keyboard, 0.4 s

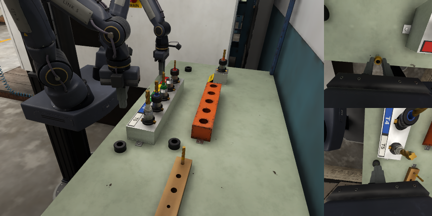R -122 363 606, 0 100 -1, 100 0 -8, 0. L 2 473 1140, 0 100 0, -31 0 -95, 24. Base. Camera 1369, 0 53 85, 100 -1 0

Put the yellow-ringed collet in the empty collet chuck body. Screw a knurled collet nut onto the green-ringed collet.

R> a11 f59 s26 e15 z60 L> d6 r56 s46 x24
